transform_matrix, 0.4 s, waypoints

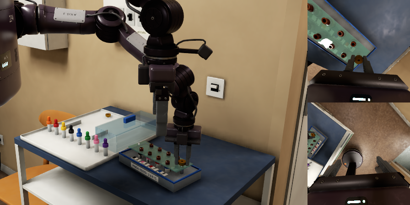R 505 -201 355, 0 0 -100, 0 -100 0, 110. L 609 139 78, 1 0 -100, 97 -24 1, 24. Base. Camera 452 -897 620, 6 95 -31, 100 -5 2
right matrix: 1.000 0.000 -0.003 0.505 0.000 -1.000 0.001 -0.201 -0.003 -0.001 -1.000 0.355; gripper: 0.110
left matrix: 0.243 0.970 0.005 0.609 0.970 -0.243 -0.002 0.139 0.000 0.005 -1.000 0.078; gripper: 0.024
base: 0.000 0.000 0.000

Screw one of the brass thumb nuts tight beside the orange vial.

right matrix: 1.000 0.000 -0.002 0.504 0.000 -1.000 0.000 -0.201 -0.002 0.000 -1.000 0.355
left matrix: 0.233 0.972 0.004 0.609 0.972 -0.233 -0.001 0.140 0.000 0.004 -1.000 0.078; gripper: 0.037
